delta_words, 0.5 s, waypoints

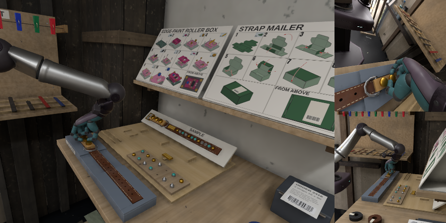R -294 368 689, 1 100 -1, -100 1 8, 6, tips 15 33 106, 19 63 108, 6 45 63, -10 42 56, -22 42 51. Base. Camera 402, 2 30 95, 100 -8 0

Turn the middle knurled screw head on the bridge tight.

R left 1 up 1 away 7 tipaway 1 close 6t500503499i500497499m500500500r500500500l501499502 B500500500
